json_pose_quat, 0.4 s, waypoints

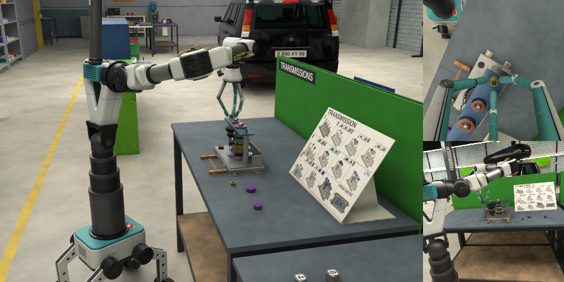R 421 -432 182, 0 0 -100, 87 -50 0, 28, tips 0 -20 200, 17 10 199, -18 10 199. Base. Camera -876 -1722 665, 64 70 -32, 74 -67 0
{"arm": {"position": [0.421, -0.432, 0.182], "rotation": [0.001, -0.865, -0.502, 0.001], "gripper": 0.028, "thumb": [0.000, -0.020, 0.200], "index": [0.017, 0.010, 0.199], "middle": [-0.018, 0.010, 0.199]}, "base": [0.000, 0.000, 0.000]}

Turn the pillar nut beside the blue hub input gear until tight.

{"arm": {"position": [0.421, -0.432, 0.179], "index": [0.018, 0.010, 0.199], "middle": [-0.017, 0.010, 0.199]}, "base": [0.000, 0.000, -0.001]}
